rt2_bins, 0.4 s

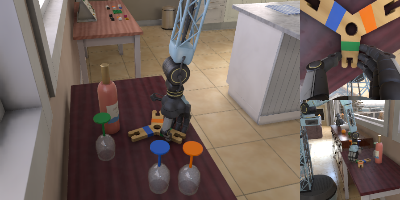R 537 -335 26, -2 -1 -100, -66 -75 2, 46, tips 0 -36 176, 30 34 178, 0 34 178, -30 34 178. Camera 742 450 695, -12 -83 -54, -99 14 0

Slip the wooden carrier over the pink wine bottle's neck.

0 131 122 166 128 127 114 203 128 129 128 128 126 128 128 126 128 128 125 128
